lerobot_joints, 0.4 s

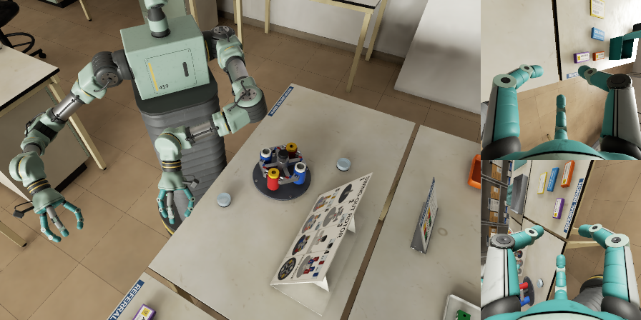R joints -5 58 20 109 -125 67 -31, 505 -470 231, 78 25 -58, -55 -18 -82, 63, tips 0 -39 147, 35 20 147, -35 20 147. L joints 90 1 -102 96 71 -84 -69, 564 -134 225, 61 -23 -76, 72 -24 65, 63, tips 0 39 147, 34 -20 147, -35 -20 147. Torso joints 443. Base. Camera 1154 -73 1159, -61 18 -78, 33 94 -4
{"right_j1.pos": -5.2, "right_j2.pos": 58.2, "right_j3.pos": 19.7, "right_j4.pos": 109.3, "right_j5.pos": -125.2, "right_j6.pos": 67.0, "right_j7.pos": -30.5, "right_grip.pos": 45, "right_thumb_x.pos": 0.0, "right_thumb_y.pos": -39.1, "right_thumb_z.pos": 146.7, "right_index_x.pos": 34.8, "right_index_y.pos": 19.5, "right_index_z.pos": 146.6, "right_middle_x.pos": -34.6, "right_middle_y.pos": 19.9, "right_middle_z.pos": 146.7, "left_j1.pos": 90.1, "left_j2.pos": 1.3, "left_j3.pos": -101.6, "left_j4.pos": 95.5, "left_j5.pos": 71.2, "left_j6.pos": -84.0, "left_j7.pos": -68.5, "left_grip.pos": 44, "left_thumb_x.pos": 0.0, "left_thumb_y.pos": 39.1, "left_thumb_z.pos": 146.7, "left_index_x.pos": 34.2, "left_index_y.pos": -20.1, "left_index_z.pos": 146.5, "left_middle_x.pos": -34.5, "left_middle_y.pos": -19.8, "left_middle_z.pos": 146.9, "t1.pos": 442.6, "forward.pos": 0.0, "left.pos": 0.0, "turn_left.pos": 0.0}

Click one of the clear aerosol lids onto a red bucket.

{"right_j1.pos": -5.3, "right_j2.pos": 58.2, "right_j3.pos": 19.7, "right_j4.pos": 109.3, "right_j5.pos": -125.2, "right_j6.pos": 67.0, "right_j7.pos": -30.5, "right_grip.pos": 45, "right_thumb_x.pos": 0.0, "right_thumb_y.pos": -38.9, "right_thumb_z.pos": 146.4, "right_index_x.pos": 34.7, "right_index_y.pos": 19.3, "right_index_z.pos": 146.5, "right_middle_x.pos": -34.4, "right_middle_y.pos": 19.7, "right_middle_z.pos": 146.7, "left_j1.pos": 89.7, "left_j2.pos": 2.8, "left_j3.pos": -102.1, "left_j4.pos": 97.8, "left_j5.pos": 72.0, "left_j6.pos": -84.7, "left_j7.pos": -66.7, "left_grip.pos": 51, "left_thumb_x.pos": 0.0, "left_thumb_y.pos": 45.1, "left_thumb_z.pos": 146.7, "left_index_x.pos": 39.2, "left_index_y.pos": -22.1, "left_index_z.pos": 146.5, "left_middle_x.pos": -38.6, "left_middle_y.pos": -22.7, "left_middle_z.pos": 146.9, "t1.pos": 442.6, "forward.pos": 0.0, "left.pos": 0.0, "turn_left.pos": 0.0}
